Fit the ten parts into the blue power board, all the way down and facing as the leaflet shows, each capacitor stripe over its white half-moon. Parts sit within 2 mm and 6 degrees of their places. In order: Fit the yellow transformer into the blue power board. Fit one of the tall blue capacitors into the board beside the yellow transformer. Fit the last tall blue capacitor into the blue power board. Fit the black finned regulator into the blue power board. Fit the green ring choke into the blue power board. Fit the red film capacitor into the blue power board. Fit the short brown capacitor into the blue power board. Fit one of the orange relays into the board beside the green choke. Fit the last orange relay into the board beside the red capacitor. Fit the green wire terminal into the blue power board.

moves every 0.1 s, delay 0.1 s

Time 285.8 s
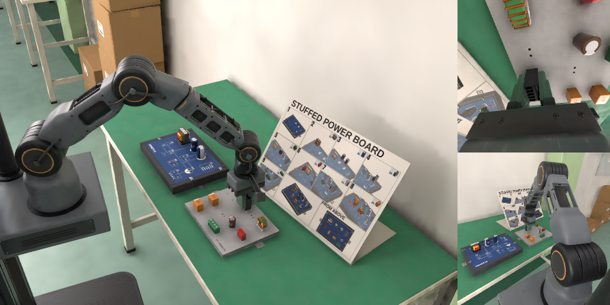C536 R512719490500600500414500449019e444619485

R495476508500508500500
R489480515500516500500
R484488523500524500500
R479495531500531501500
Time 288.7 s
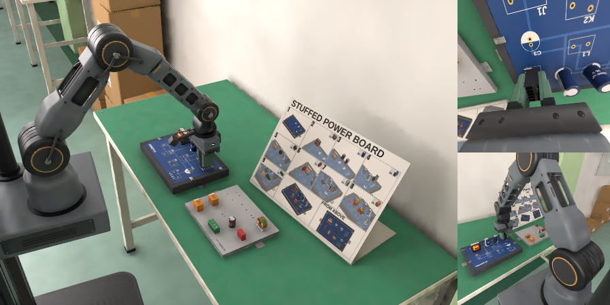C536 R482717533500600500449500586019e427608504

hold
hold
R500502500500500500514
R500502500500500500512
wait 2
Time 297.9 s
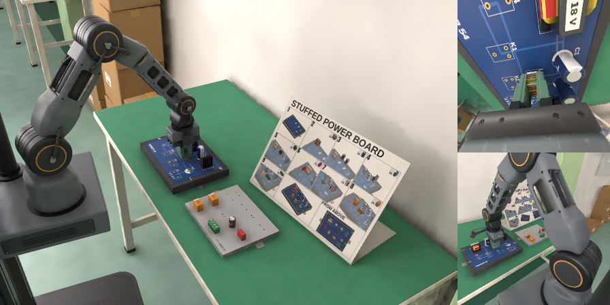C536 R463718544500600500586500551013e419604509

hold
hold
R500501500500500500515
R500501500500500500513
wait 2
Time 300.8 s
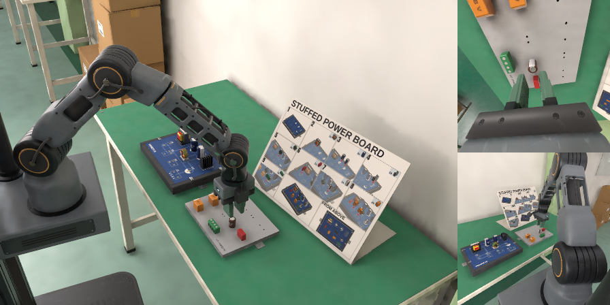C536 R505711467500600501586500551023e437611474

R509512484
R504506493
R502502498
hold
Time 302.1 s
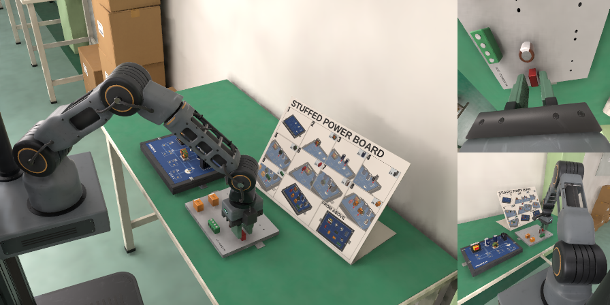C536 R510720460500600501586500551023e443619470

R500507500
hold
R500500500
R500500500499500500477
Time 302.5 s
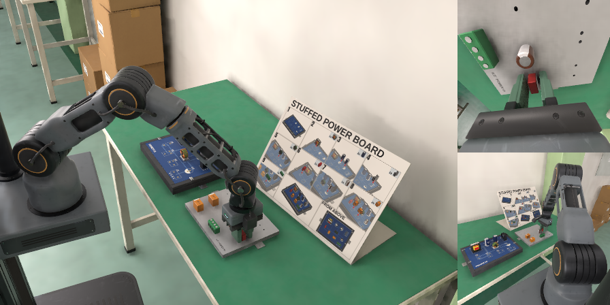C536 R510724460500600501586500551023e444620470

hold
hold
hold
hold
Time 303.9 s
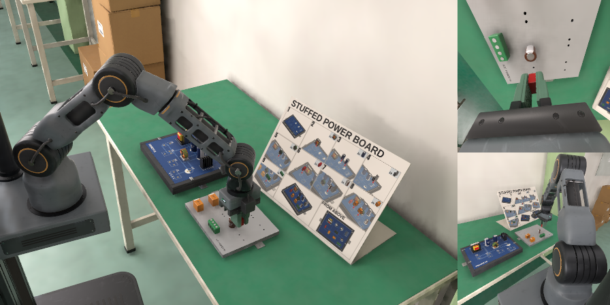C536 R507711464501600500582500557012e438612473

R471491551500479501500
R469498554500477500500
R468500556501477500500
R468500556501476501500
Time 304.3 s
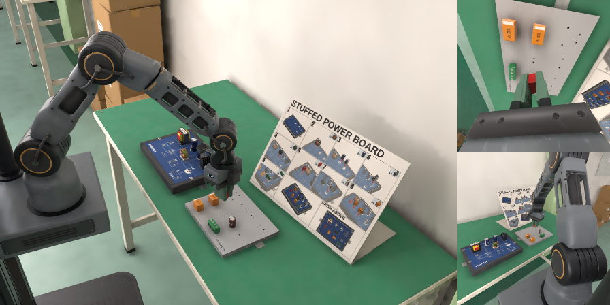C536 R495706484501600499562500578012e428603481

R468500556500476501500
R468501556500476500500
R467501557501476500500
R468500557501477501500
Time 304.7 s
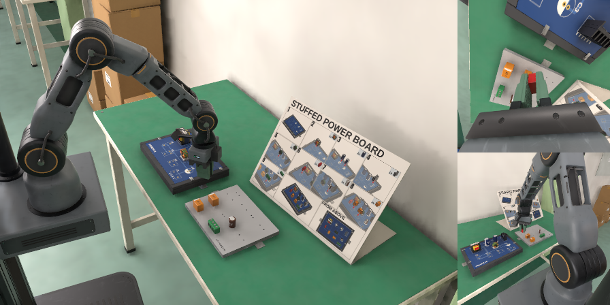C536 R479706509501600499528500596012e418598492

R468500557500477501500
R468500557500476500500
R467501557501476500500
R467500556501476500500
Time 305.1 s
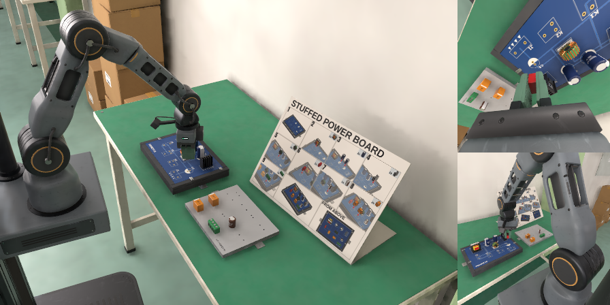C536 R467706530500600499499501600012e414598498

R468501556501476501500
R470505554500478501500
R473510548500480500500
R478516538501484500500
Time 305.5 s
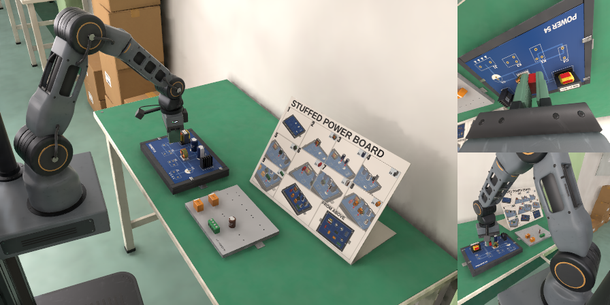C536 R453707552500600499466501594012e410599508

R484519528501488500500
R492517517501493500500
R496512508
R499507502
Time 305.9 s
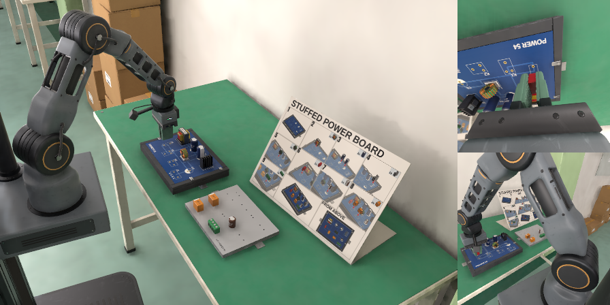C536 R446714564500600500449500586012e410604517

hold
R500501500
R500501500
hold
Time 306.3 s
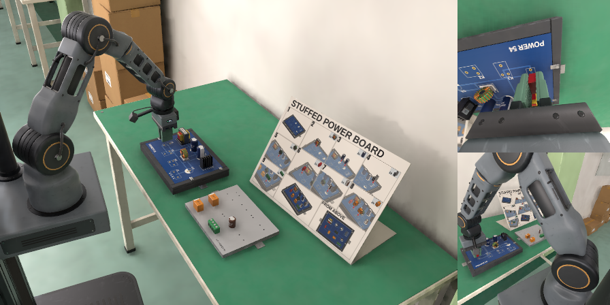C536 R446716564500600500449500586012e410604517

hold
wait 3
R502502498
R503504497
R502505498
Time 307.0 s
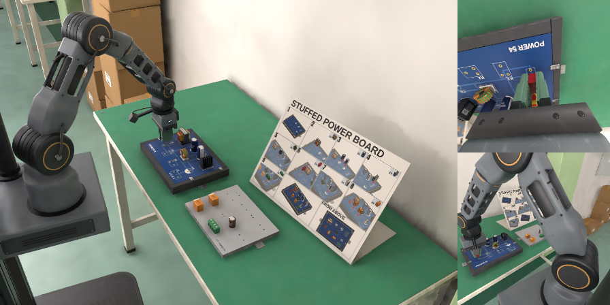C536 R446716564500600500449500586012e410604517

R501504499
R500504500
R500504500
R500505500
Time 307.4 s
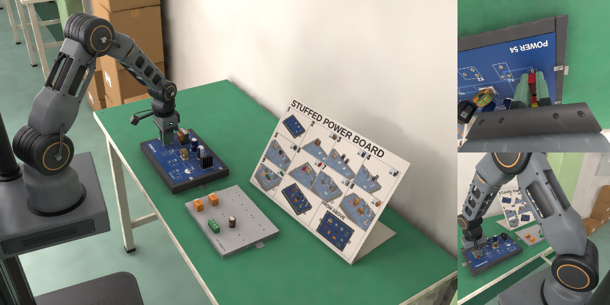C536 R446718564500600500449500586012e411605518

R500504500
R500503500
hold
hold
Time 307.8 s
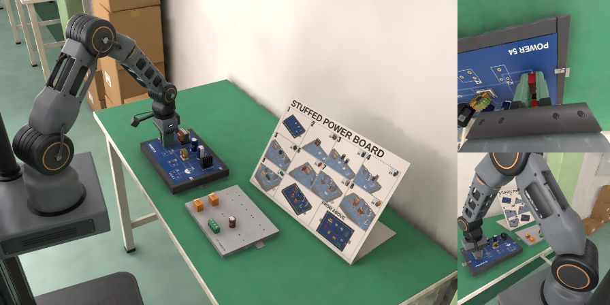C536 R446719564500600500449500586012e412606519

R500501500500500500514
R500501500500500500512
hold
hold
hold
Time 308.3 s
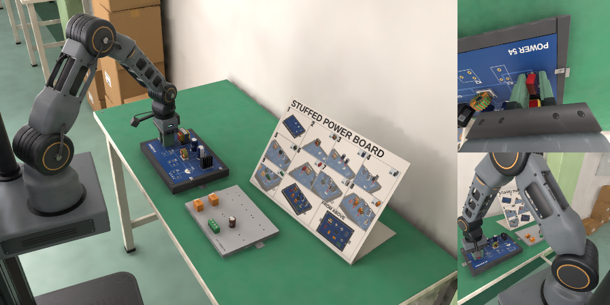C536 R446720564500600500449500586023e412606519

hold
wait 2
R500494500
R500487499
R501478498
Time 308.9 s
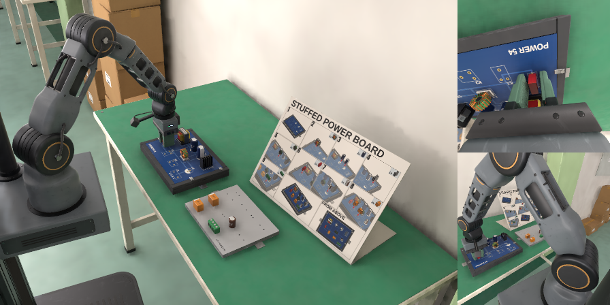C536 R446719564500600500449500586024e412606519

R502472496500502500500
R506474489500506501500
R512482479500510501507
R519491467500515500500
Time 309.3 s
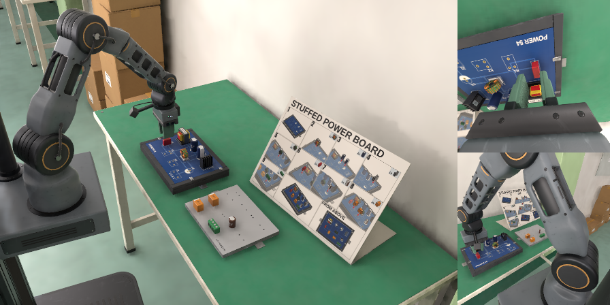C536 R448709562500600500452500588024e409601513

R525497457499520500500
R529500449499523500500
R532500445500525500500
R533500443500527500500
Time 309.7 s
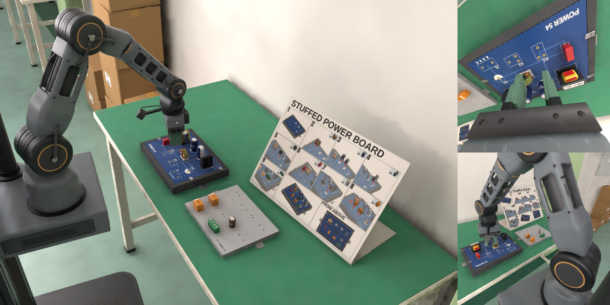C536 R458707545500600500477500597031e411598505

R533500444500527500500
R532501444499526500500
R533501443499526500500
R533500443499526499500
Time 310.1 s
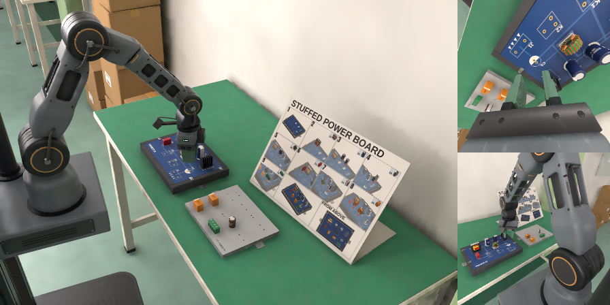C536 R473707519499600501520500598031e418598494

R533500444499527499500
R532500444500527500500
R533502443500527500500
R533505443499526500500
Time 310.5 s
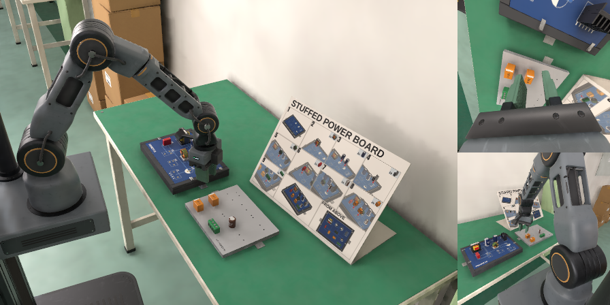C536 R485707499500600501552500586031e423600487

R532509446499525500500
R528515454499522499500
R523519462500518499500
R515517474500512500500
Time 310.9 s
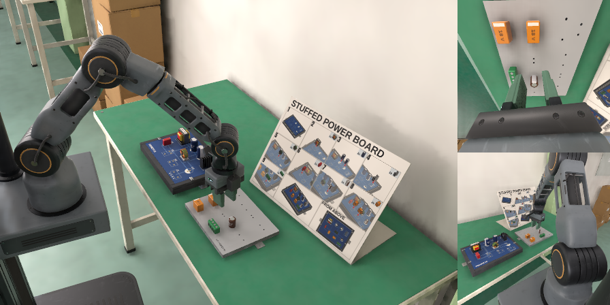C536 R499710477500600500579500562031e433607478

R510512483499508500500
R505506493
hold
hold
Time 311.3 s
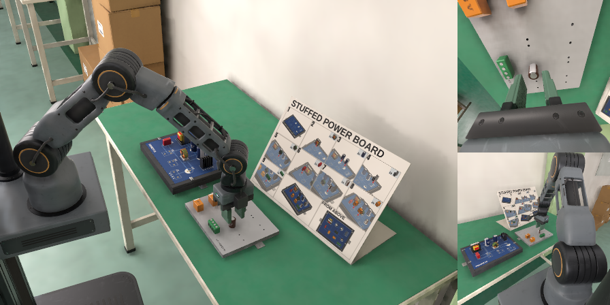C536 R504716470500600500586500551031e438612475

hold
hold
R499503501
R498507503
R499513503
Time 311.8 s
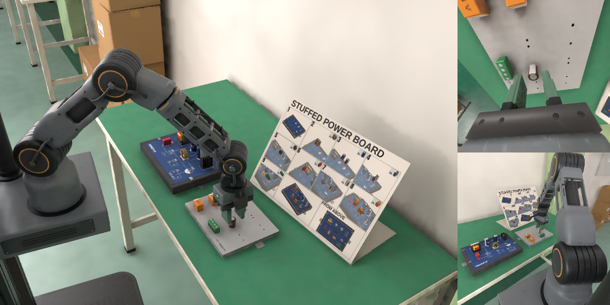C536 R503716470500600500586500551031e438612475

R500515501
R500514500
R500510500
R500505500
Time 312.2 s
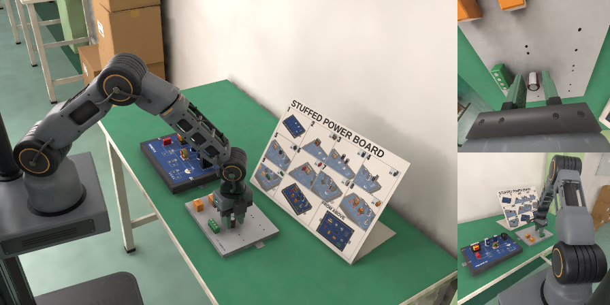C536 R503722470500600500586500551031e440615475

hold
hold
R500500500501501500469
hold
R500500500500500500500
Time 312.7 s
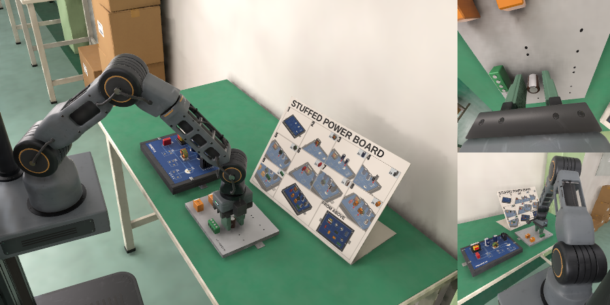C536 R503723470500600500586500551031e441615475

hold
hold
hold
hold
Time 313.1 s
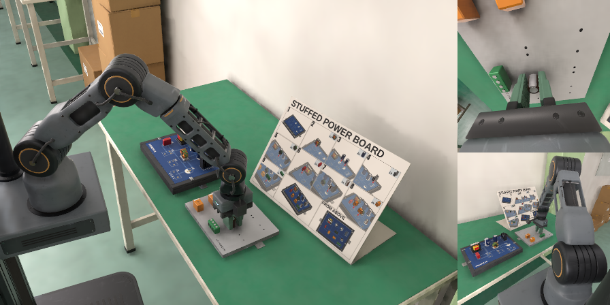C536 R503723470500600500586500551019e441615475

hold
R500495500
R499488501
R497480504500496500500
R494476510500492500500
R488480521500484500500
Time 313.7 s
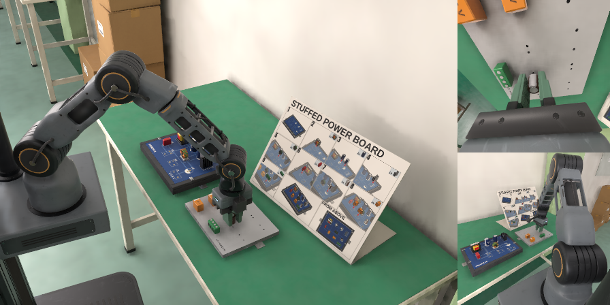C536 R503718471500600500585500553019e439613475

R482488531500476500500
R476495542500468500500
R472499548500463500500
R469500552500459500500
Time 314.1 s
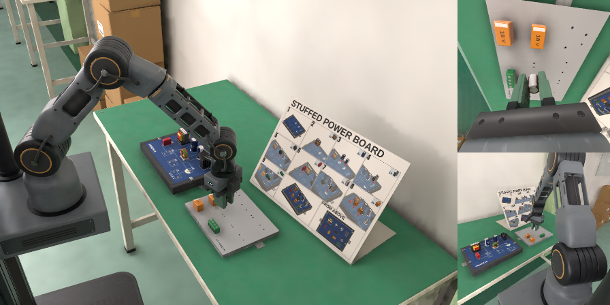C536 R494712485500600500558500581019e430605483

R468500553500458501500
R469500554500458501500
R469500553500459500500
R471500551500461500500
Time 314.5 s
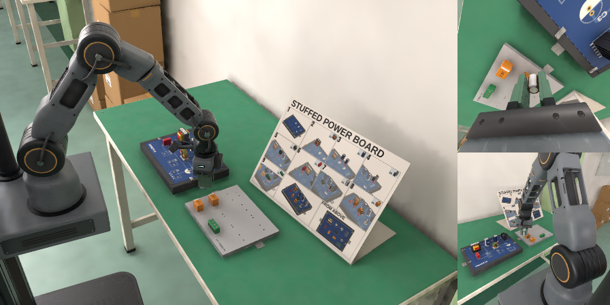C536 R480712507500600500502500600019e423601492

R473500547500464500500
R479501537500471500500
R484502526501479500500
R491504515501488501500
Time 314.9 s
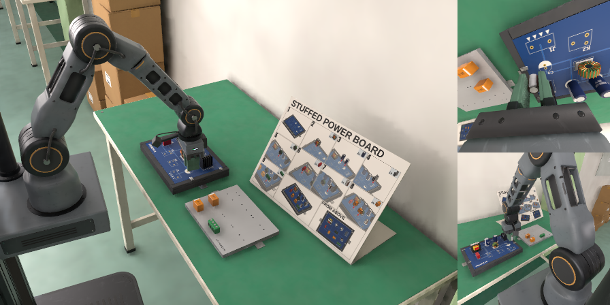C536 R470713524501600499456501590019e418600499

R497506507500495501500
R500505503500498500500
R500503501
hold
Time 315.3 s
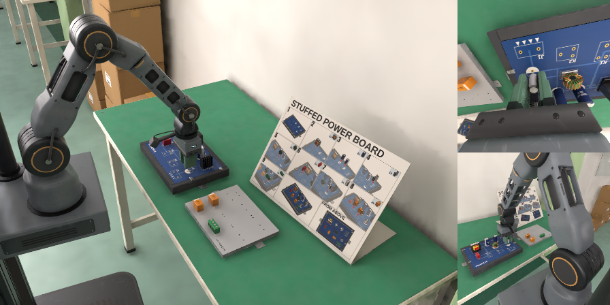C536 R468714527500600500449500586019e419601500

R500501499
hold
hold
hold
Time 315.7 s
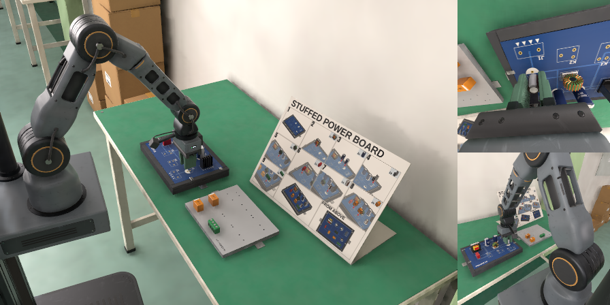C536 R468715527500600500448500586019e419601500

R501502499500501500500
R501504498
R501505499
R500505500
R500505500
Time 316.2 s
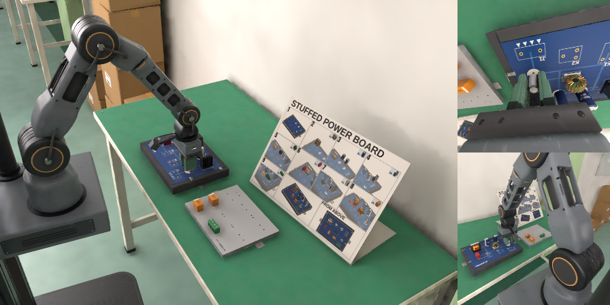C536 R468716527500600500449500586019e420601500

R500504500
R500504500
R500504500
R500503500
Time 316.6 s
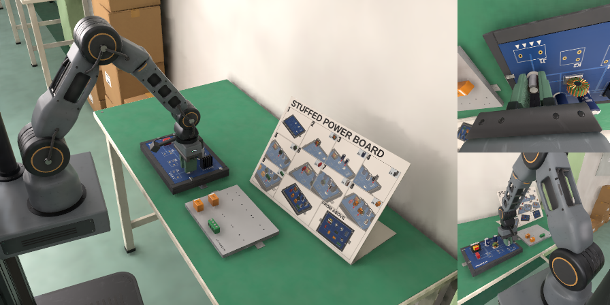C536 R468718527500600500449500586019e421602501

hold
hold
R500501500500500500514
R500501500500500500512
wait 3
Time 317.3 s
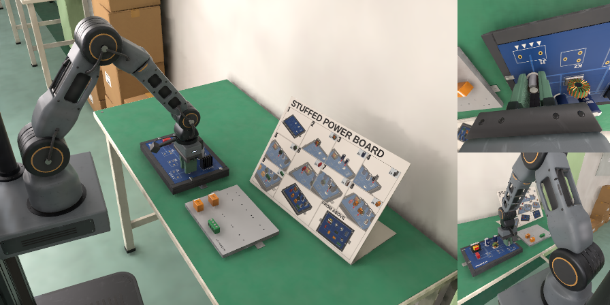C536 R468719527500600500449500586027e421603501

hold
hold
hold
R500494500
R500488500
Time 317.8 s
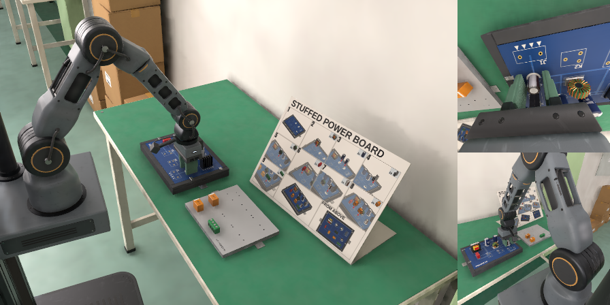C536 R468719527500600500449500586031e421603501

R500481499500499500500
R501479497500497500500
R504483493500492500500
R508491488500485500500
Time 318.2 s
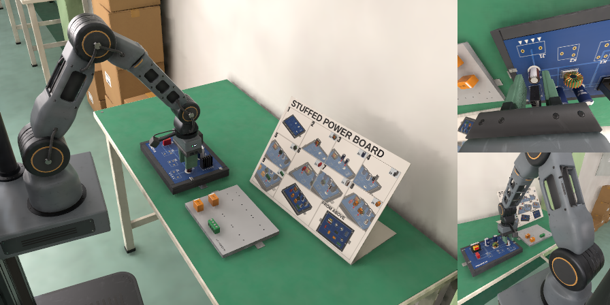C536 R468712526500600500448500585031e418600499

R512497482500475500500
R515499476499468500500
R517500472499463500500
R518501470499460500500
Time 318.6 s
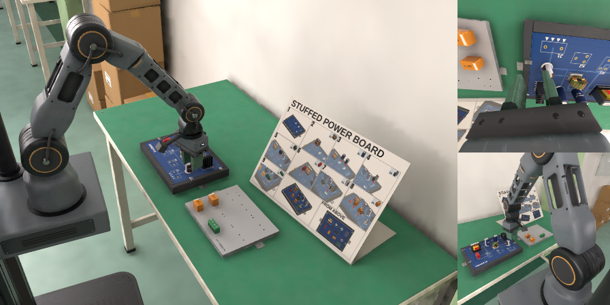C536 R473710519500600500423500564031e418599495

R519500469499458500500
R519500468499458499500
R518501469500459499500
R518504470500460500500
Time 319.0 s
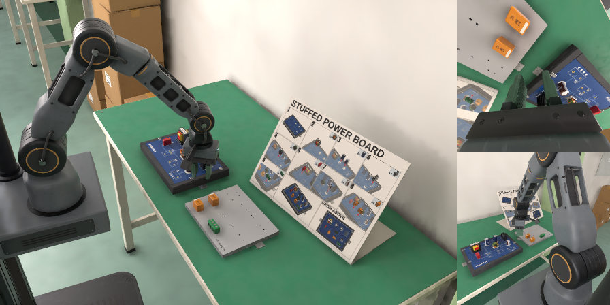C536 R481710507500600500400500510031e422600491

R516510474499465500500
R513514479499471499500
R509514486499479499500
R505510491499487500500
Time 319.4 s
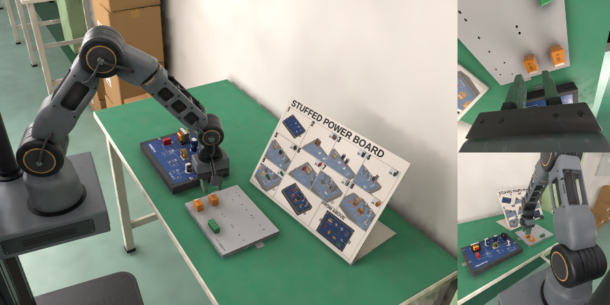C536 R488713496500600500408500460031e428604487

R503505496500494500500
hold
hold
hold
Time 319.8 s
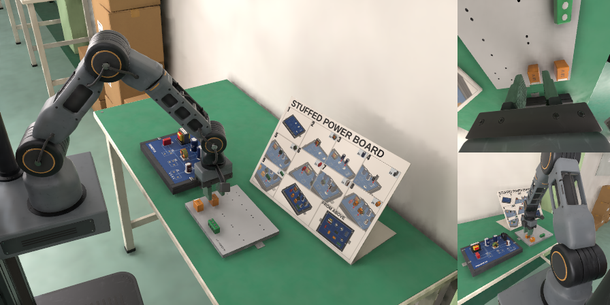C536 R490716494500600500414500449031e430606486

hold
R500503500
R500507501
R500512501
R500515500500499500500
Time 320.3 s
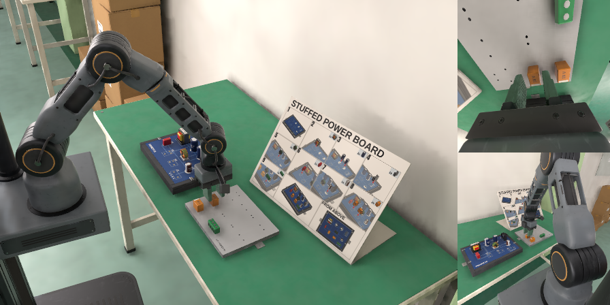C536 R490718494500600500414500449031e431606486

R500513500
R500509500
R499505500
hold
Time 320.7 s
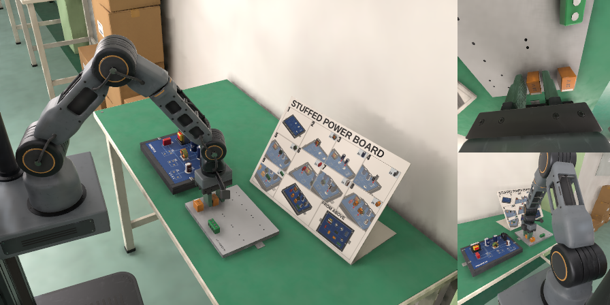C536 R489723494500600500414500449031e434609486

hold
R500499500500500500469
hold
hold
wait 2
